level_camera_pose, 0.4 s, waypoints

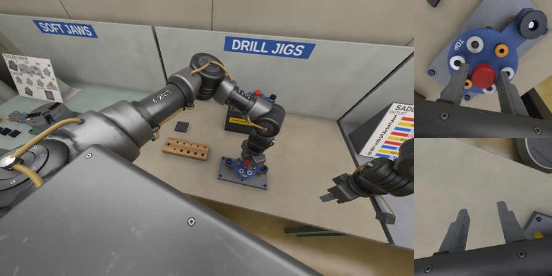R 457 544 126, 1 100 0, -95 1 -32, 40. L 190 595 287, 1 100 0, 30 -1 -95, 41. Base. Head 28 54. Camera 714, 0 81 59, 100 0 0
R614636282501600500405501468040 L548649322501600500530499405041 B500500500 E500500

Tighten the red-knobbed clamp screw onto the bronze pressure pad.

L548649322500600500594500466041 E499500
